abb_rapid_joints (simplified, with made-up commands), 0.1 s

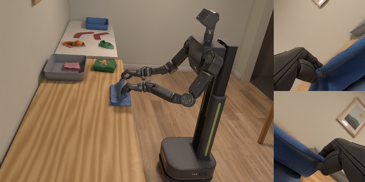R joints 19 24 -37 96 -36 -40 67, 624 -149 91, 69 -1 -72, 72 -1 69, 1, tips 12 34 103, 16 49 105, 3 48 104, -10 43 102, -23 45 91. L joints 26 16 -43 88 -39 -43 69, 648 85 90, 69 -1 -72, -72 1 -69, 0, tips 13 -31 105, 18 -43 106, 1 -42 107, -11 -38 102, -24 -40 92. Torso joints 743. Base. Camera 847 1742 964, -16 -88 -46, -99 13 10
T_ROB_R: MoveAbsJ [19.2,24.2,-36.7,96.5,-36.2,-40.5,67.3], v10, fine, tool0;
T_ROB_R: g_MoveTo 1.2;
T_ROB_R: Set_thumb [11.9,34.4,102.9];
T_ROB_R: Set_index [15.5,48.7,104.8];
T_ROB_R: Set_middle [3.4,47.8,103.9];
T_ROB_R: Set_ring [-10.4,43.0,102.4];
T_ROB_R: Set_little [-22.8,45.1,91.3];
T_ROB_L: MoveAbsJ [26.5,16.5,-43.1,87.6,-38.9,-42.6,69.5], v10, fine, tool0;
T_ROB_L: g_MoveTo 0.0;
T_ROB_L: Set_thumb [12.8,-31.1,104.9];
T_ROB_L: Set_index [18.2,-42.8,105.7];
T_ROB_L: Set_middle [1.5,-42.2,106.6];
T_ROB_L: Set_ring [-10.8,-38.1,102.2];
T_ROB_L: Set_little [-23.5,-40.0,91.9];
Set_torso [743.2];
Set_base [0.0,0.0,0.0];

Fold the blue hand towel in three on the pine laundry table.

T_ROB_R: MoveAbsJ [18.3,23.8,-36.5,95.7,-37.0,-39.8,68.1], v40, fine, tool0;
T_ROB_R: g_MoveTo 0.0;
T_ROB_R: Set_thumb [16.6,59.9,89.1];
T_ROB_R: Set_index [16.5,31.8,97.9];
T_ROB_R: Set_middle [4.0,41.9,101.2];
T_ROB_R: Set_ring [-10.4,43.3,102.4];
T_ROB_L: MoveAbsJ [25.2,16.5,-43.0,87.7,-40.3,-42.3,70.5], v60, fine, tool0;
T_ROB_L: Set_thumb [17.6,-65.0,86.6];
T_ROB_L: Set_index [15.4,-22.6,95.4];
T_ROB_L: Set_middle [4.4,-31.0,100.0];
T_ROB_L: Set_ring [-10.7,-38.2,102.3];
T_ROB_L: Set_little [-23.4,-40.7,91.9];
Set_base [0.1,-0.2,0.0];
